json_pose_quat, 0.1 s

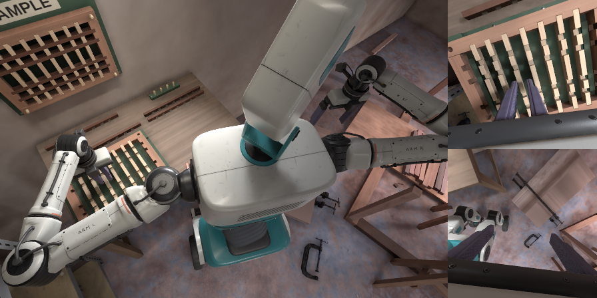R 225 -370 1039, 0 0 -100, 0 -100 0, 128. L 243 480 865, 1 0 -100, 27 -96 0, 21. Base. Camera -162 194 1729, 45 -19 -87, -24 -97 9
{"right": {"position": [0.225, -0.370, 1.039], "rotation": [0.000, 1.000, 0.000, 0.001], "gripper": 0.128}, "left": {"position": [0.243, 0.480, 0.865], "rotation": [0.000, 0.991, 0.136, 0.003], "gripper": 0.021}, "base": [0.000, 0.000, 0.000]}

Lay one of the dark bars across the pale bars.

{"left": {"position": [0.264, 0.483, 0.869], "rotation": [0.000, 0.998, 0.062, 0.003]}}
